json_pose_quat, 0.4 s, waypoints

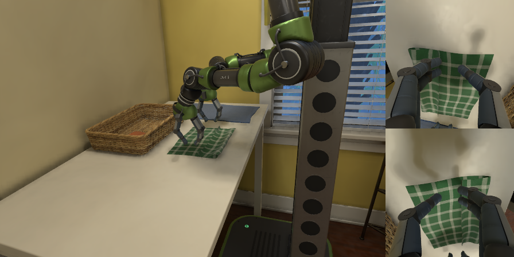R 315 -129 837, -12 0 -99, -99 0 12, 31, tips 0 -25 146, 12 23 147, -12 23 147. L 312 131 836, -12 -1 -99, 99 0 -12, 31, tips 0 24 146, 12 -24 146, -12 -23 146. Base. Camera -44 963 1220, 36 -87 -35, -93 -36 -7
{"right": {"position": [0.315, -0.129, 0.837], "rotation": [0.044, 0.706, -0.705, -0.042], "gripper": 0.031, "thumb": [0.000, -0.025, 0.146], "index": [0.012, 0.023, 0.147], "middle": [-0.012, 0.023, 0.147]}, "left": {"position": [0.312, 0.131, 0.836], "rotation": [0.040, -0.704, -0.707, 0.048], "gripper": 0.031, "thumb": [0.000, 0.024, 0.146], "index": [0.012, -0.024, 0.146], "middle": [-0.012, -0.023, 0.146]}, "base": [0.000, 0.000, 0.000]}

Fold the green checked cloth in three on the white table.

{"right": {"position": [0.392, -0.129, 0.817], "rotation": [0.007, 0.707, -0.707, -0.007], "gripper": 0.032, "thumb": [0.000, -0.025, 0.145], "index": [0.012, 0.024, 0.147]}, "left": {"position": [0.386, 0.130, 0.816], "rotation": [0.008, -0.706, -0.708, 0.013], "index": [0.012, -0.023, 0.146]}}
